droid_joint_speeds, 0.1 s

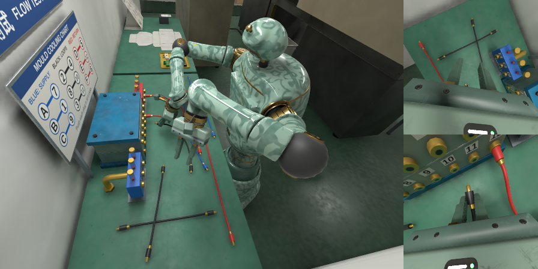R joints 106 21 -113 109 -145 90 -98, 513 -83 84, 45 -11 -89, -22 -98 1, 17. L joints 149 52 -122 124 -125 116 -104, 445 305 297, 29 37 -88, 78 -62 0, 34. Torso joints 291. Base. Camera 493 646 790, -19 -65 -74, -98 19 9

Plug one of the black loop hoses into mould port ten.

[-0.14, 0.06, -0.06, -0.21, 0.04, -0.53, -0.50, 1.00, 0.00, 0.00, 0.00, 0.00, 0.00, 0.00, 0.00, 0.70, 0.000, 0.000, 0.000, 0.00]
